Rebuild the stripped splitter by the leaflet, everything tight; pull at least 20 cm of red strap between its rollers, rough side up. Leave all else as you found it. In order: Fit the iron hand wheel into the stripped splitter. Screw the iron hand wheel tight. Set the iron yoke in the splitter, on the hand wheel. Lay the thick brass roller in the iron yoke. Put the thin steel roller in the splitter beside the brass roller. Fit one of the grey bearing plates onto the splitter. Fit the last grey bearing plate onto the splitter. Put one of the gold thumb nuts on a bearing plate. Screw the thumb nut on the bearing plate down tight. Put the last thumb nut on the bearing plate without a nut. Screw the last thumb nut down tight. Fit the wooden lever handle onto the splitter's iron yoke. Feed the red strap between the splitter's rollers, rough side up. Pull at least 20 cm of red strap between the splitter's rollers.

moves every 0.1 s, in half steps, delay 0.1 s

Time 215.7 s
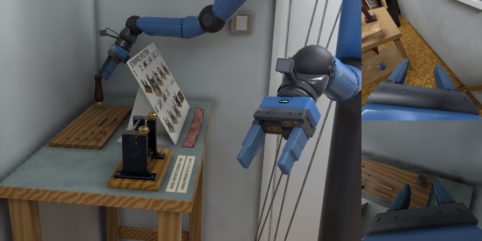C518 R425595660446582481467500594057e529535637 L534571409452557434429518568066e608556511

R469546492502500501500
R482528494
R493510498
R500500500500500500500
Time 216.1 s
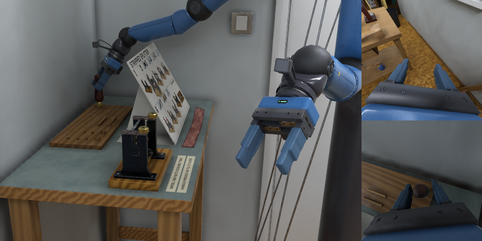C518 R419604658445582481466499594051e519525640 L533571409452557434429518568066e608556511

hold
hold
R500500500500500500460
R500500500500500500460
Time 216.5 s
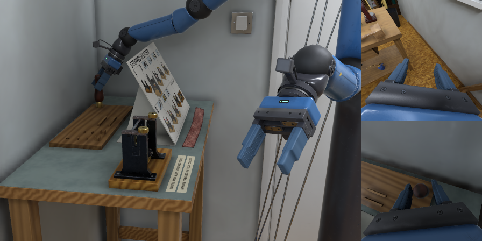C518 R419604658445582481466499594051e518523640 L534571409452557434429518568066e608556511

R500500500500500500460
hold
hold
R500498500500500500461
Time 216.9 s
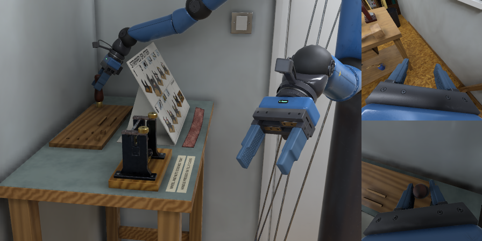C518 R419604658445582481466499594033e518524640 L534571409452557434429518568066e608556511

hold
hold
hold
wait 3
R500480500
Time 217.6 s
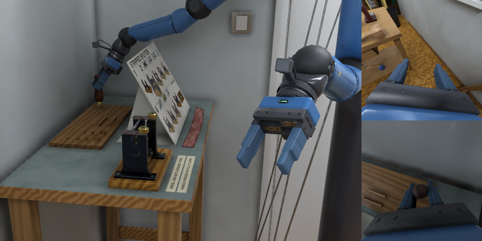C518 R419604658446582481466499594031e518523640 L534571409452557434429518568066e608556511

R501460496
R504456478500498500500
R507462455
R508470428502496501500
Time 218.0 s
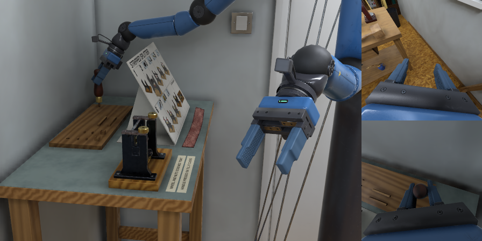C518 R419597656446582481466499594031e523529637 L534571409452557434429518568066e608556511

R510478404504494501500
R509482396502494501500
R509480394502496501500
R511480396502496501500
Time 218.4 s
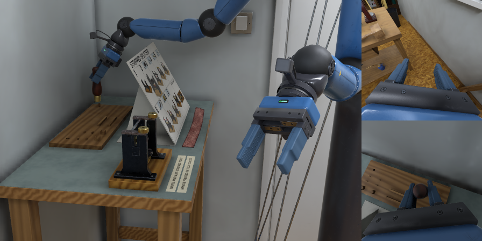C518 R421592637446582481463497593031e530538627 L534571409452557434429518568066e608556511

R512480397502494501500
R510482398502494501500
R510482398502494501500
R509480396502494501500
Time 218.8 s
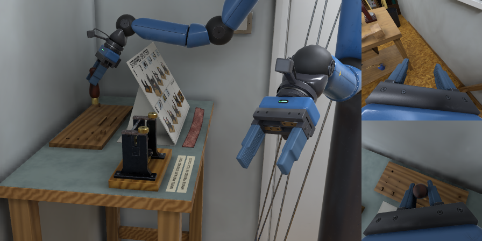C518 R424588614446582481459494591031e535543617 L534571409452557434429518568066e608556511

R511480396502494501500
R512480397502494501500
R510480398502494501500
R510480398504496501500
